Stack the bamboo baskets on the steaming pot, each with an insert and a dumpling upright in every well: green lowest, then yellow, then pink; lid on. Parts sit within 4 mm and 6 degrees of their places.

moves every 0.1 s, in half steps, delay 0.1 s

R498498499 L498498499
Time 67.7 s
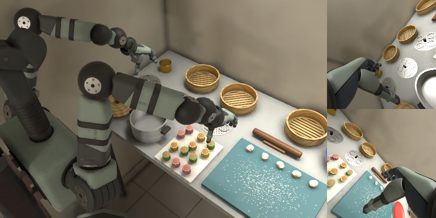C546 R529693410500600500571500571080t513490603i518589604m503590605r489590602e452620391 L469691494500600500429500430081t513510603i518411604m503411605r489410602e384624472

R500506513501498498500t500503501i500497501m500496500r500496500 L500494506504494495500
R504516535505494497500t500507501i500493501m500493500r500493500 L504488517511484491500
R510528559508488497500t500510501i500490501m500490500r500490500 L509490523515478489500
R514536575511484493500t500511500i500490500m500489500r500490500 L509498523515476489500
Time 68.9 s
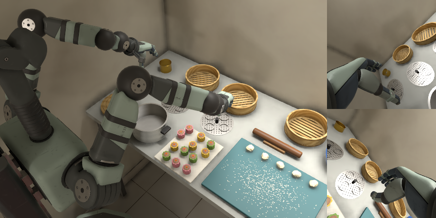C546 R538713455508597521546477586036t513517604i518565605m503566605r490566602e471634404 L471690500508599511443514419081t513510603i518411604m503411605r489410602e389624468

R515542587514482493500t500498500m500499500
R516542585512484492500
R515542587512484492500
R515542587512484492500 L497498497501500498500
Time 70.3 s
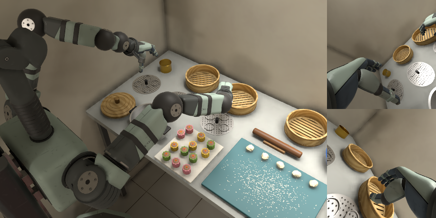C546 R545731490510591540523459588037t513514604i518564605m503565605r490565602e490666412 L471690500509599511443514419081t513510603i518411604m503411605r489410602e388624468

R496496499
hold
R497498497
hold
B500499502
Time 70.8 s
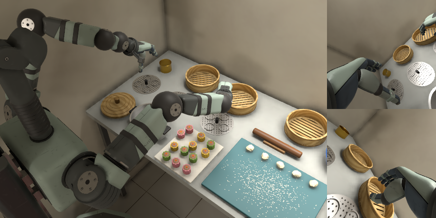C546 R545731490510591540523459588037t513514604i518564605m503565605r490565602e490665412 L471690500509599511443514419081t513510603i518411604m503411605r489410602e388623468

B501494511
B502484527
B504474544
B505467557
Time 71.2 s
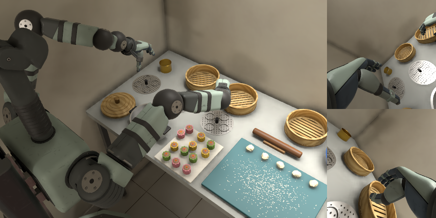C546 R542731496508591540518459590037t513514604i518564605m503565605r490565602e491665413 L468690502508599512447514416081t513510603i518411604m503411605r489410602e387623466

B506464563
B507464563
B506467557
L497500500 B504474545
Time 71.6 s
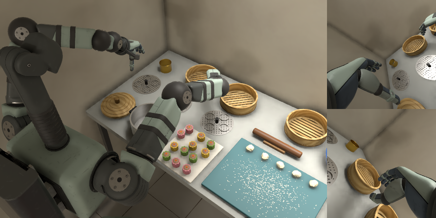C546 R533731513500591541501459591037t513514604i518564605m503565605r490565602e497666423 L459690505506599513464514408081t513510603i518411604m503411605r489410602e386623456

B502484529
L494498498500500500500
hold
hold
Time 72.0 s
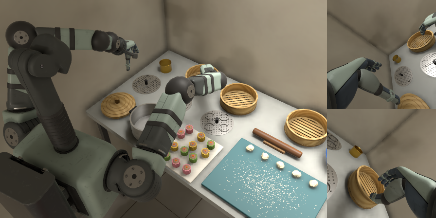C546 R528731519497591541494459591037t513514604i518564605m503565605r490565602e499665428 L455690506504599513470514406081t513510603i518411604m503411605r489410602e385623450

hold
hold
hold
hold
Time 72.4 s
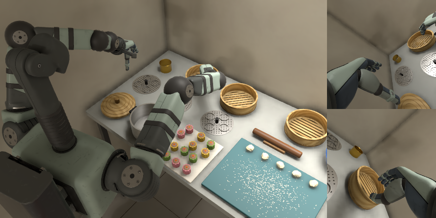C546 R527731519497591541495459591037t513514604i518564605m503565605r490565602e499665428 L455690506504599513470514406081t513510603i518411604m503411605r489410602e385623450

hold
R497502497
R494520500t500503500i500496500m500496500r500496500
R492542501t500505500i500495500m500495500r500495500
R493554502i500495500m500495500r500495500
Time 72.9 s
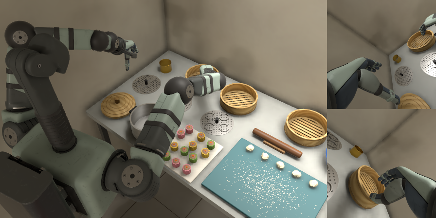C546 R527733519497591541495459591036t513515604i518563605m503564605r490565602e499667428 L455690506504599513470514406081t513510603i518411604m503411605r489410602e385623450

R496556499t500504500i500495500m500495500r500495500
R497554497t500503500i500495500m500495500r500495500
R497544497t500503500i500495500m500495500r500495500
R497524497t500504500i500494500m500495500r500495500
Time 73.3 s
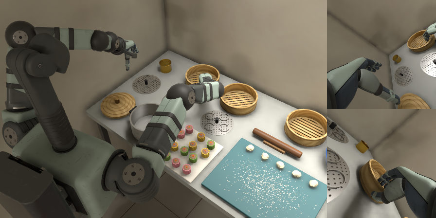C546 R526746520497591541494459591023t513520604i518556605m503557605r490557602e501677430 L455690506504599513470514406081t513510603i518411604m503411605r489410602e385623450

Rt500504500i500494500m500495500r500495500
Rt500504500i500494500m500495500r500495500
R500498497498500499500t500504500i500494500m500495500r500494500
Rt500504500i500494500m500495500r500494500
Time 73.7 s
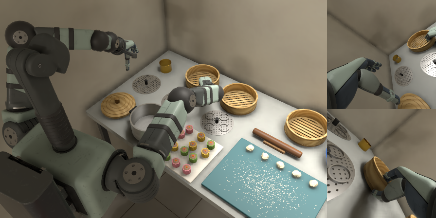C546 R526748520497591541495459591014t513524604i518550606m503551605r490552602e501678430 L455690506504599513470514406081t513510603i518411604m503411605r489410602e385623450

Rt500504500i500494500m500495500r500494500
R497498497t499504500i500499499m500495500r500494500
Rt499500500m500495500
Rt501506498i500495498m500500499r500498499
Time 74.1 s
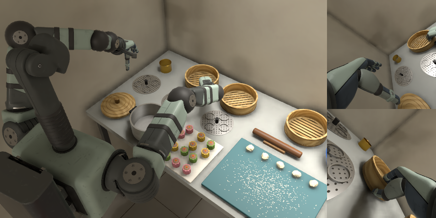C546 R526748520498592540494460591006t512526605i518545606m503545605r489545603e501678430 L455690506504599513470514406081t513510603i518411604m503411605r489410602e385623450

Rt501511496i499492498m500500498r501496498
hold
R498496499r500497499
R498480499i500494498r500498499
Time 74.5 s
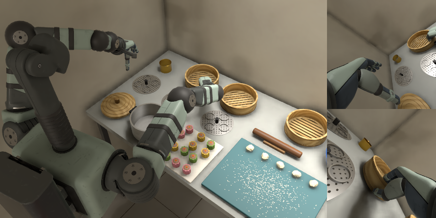C546 R526748520498592540494460591003t513528604i517543605m504544604r490544603e501678430 L455690506504599513470514406081t513510603i518411604m503411605r489410602e385623450

R497464497
R493456489502496501500t501512496i500494497m500499500
R484456479502490501500i500493497
R473454461501484498500t501514496i499493497
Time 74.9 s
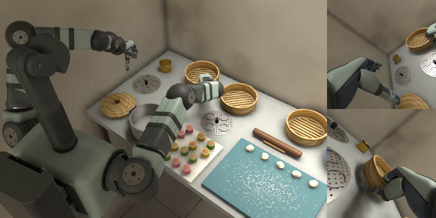C546 R526743519497592540493460591003t513527604i518542605m504544603r489544602e500673429 L455690506504599513470514406081t513510603i518411604m503411605r489410602e385623450

R459452444501476498500i499492497m500499500
R451452429500472500500
R446454422500470500500
R443456419500470500500
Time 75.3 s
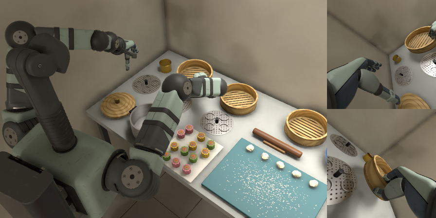C546 R518733508491591540479460589002t513528604i517543605m503543604r489544602e497661427 L455690506504599513470514406081t513510603i518411604m503411605r489410602e385623450

R443458419500470503500
R443462419500470503500e509452468
R441466418500468500500e523446454
R439470414500468500500e527446447
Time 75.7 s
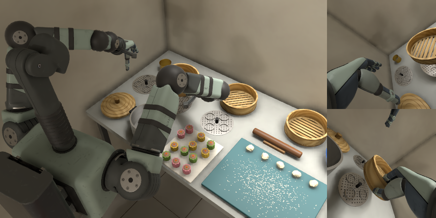C546 R506725491483591537461459582002t513528604i517543605m503543604r489544602e495649422 L455690506504599513470514406081t513510603i518411604m503411605r489410602e385623450

R438474413499468502500e528452445
R437480414499468502500e531458442
R437488414500468500500e523468451
R440500420500470500500e520482464
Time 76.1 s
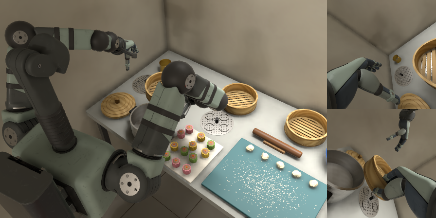C546 R493720473475591532443460571002t513528604i517543605m503543604r489544603e500637410 L455690506504599513470514406081t513510603i518411604m503411605r489410602e385623450

R446512428499472502500e521494476
R462522449499478502500
R476524469502484501500
R487516484
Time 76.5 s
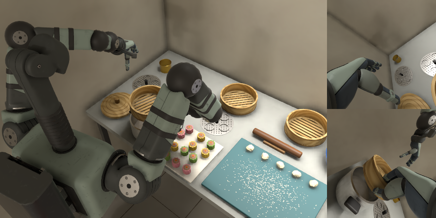C546 R482722458469591526430460559002t513528604i517543605m503543604r489544603e503635405 L455690506504599513470514406081t513510603i518411604m503411605r489410602e385624450

hold
hold
Rt500513495i499491496
hold
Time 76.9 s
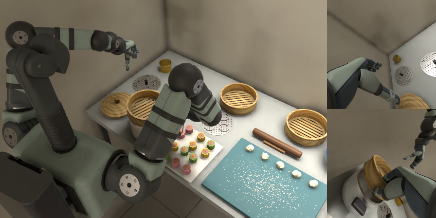C546 R481724456468591526428459556002t513528604i517543605m503543604r489544603e504636405 L455690506504599513470514406081t513510603i518411604m503411605r489410602e385624450

hold
hold
R499502502495500496500
R500506506494500492500
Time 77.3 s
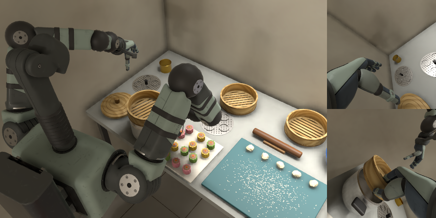C546 R481724456468591526428459556002t512528604i517542605m503543604r489544603e504636405 L455690506504599513470514406081t513510603i518411604m503411605r489410602e385624450

R499506507495500490500
R498508506495500493500
hold
hold
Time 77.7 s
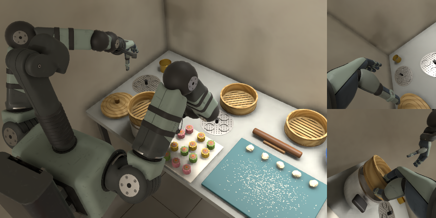C546 R481726457474594521426466558002t512528604i517542605m503543604r489544603e500635407 L455690506504599513470514406081t513510603i518411604m503411605r489410602e385624450

hold
hold
hold
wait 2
R497508500503500500500
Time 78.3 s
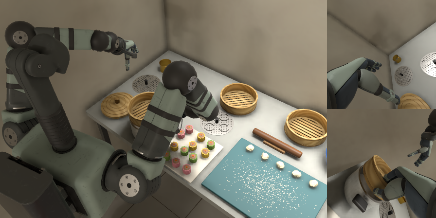C546 R481726458474594521426467558002t512528604i517542605m503543604r489544603e500635407 L455690506504599513470514406081t513510603i518411604m503411605r489410602e385624450

R497518500504500501500
R498520499
R498514499502500501500
R497512497502500501500
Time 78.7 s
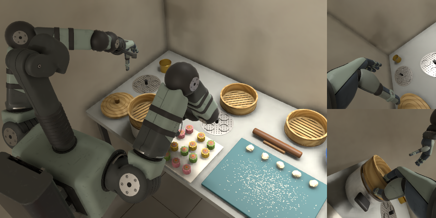C546 R481730458473594522426465558002t512528604i517542605m503543604r489544603e502638409 L455690506504599513470514406081t513510603i518411604m503411605r489410602e385624450

R498510496
R500506497
hold
hold
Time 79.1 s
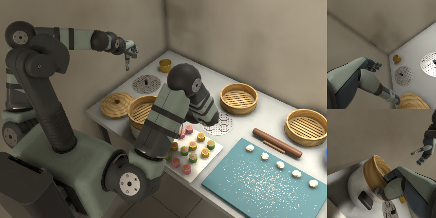C546 R481732458473593523426465558001t512528604i517542605m503543604r489544603e503640410 L455690506504599513470514406081t513510603i518411604m503411605r489410602e385624450

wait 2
Rt500506498i500495498r500499500 L498482499
R498498499t500499500i500499500r500499500 L498462499
Ri500501500m500501500r500501500 L498444499
L500436497
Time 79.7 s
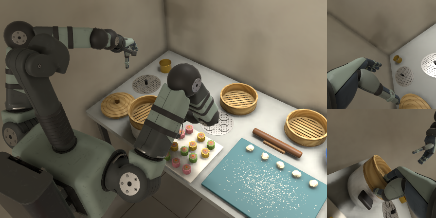C546 R481732458473594523426465558003t512527604i517543605m503543604r489545603e503640410 L455686506504599513470514406081t513510603i518411604m503411605r489410602e385623449

Rt500500499i500501500m500502500r500502500 L500448497
Rt500499500i500502500m500502500r500502500 L498466499
R498498499t500495500i500506500m500506500r500505500 L499482502
R498494499t500492501i500512500m500511501r500509500
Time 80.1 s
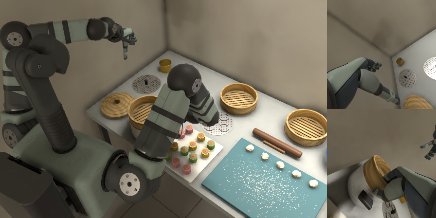C546 R481732458473593523426465558006t512526604i517545605m503544604r489546603e503640410 L455676506504599513470514406081t513510603i518411604m503411605r489410602e385621445

R498478499t500490500i500513500m500512501r500513500
R498460499t500489500i501515500m500513501r500514499 L497500497
R498450499t500490500i501512500m500513501
R500448506498500499500t500494500r500508499
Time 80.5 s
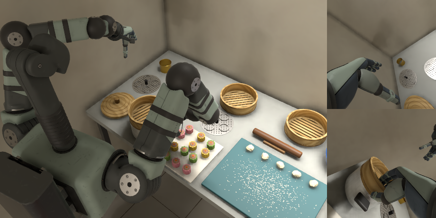C546 R481727458473593523426464558029t512516604i517558605m503557605r489559603e502637408 L455675506504599513470514406081t513510603i518411604m503411605r489410602e385620445

R508450533494502495500t500498500
R518458562491504489500t501501500
R522478585489506488500
R526498596489508488500
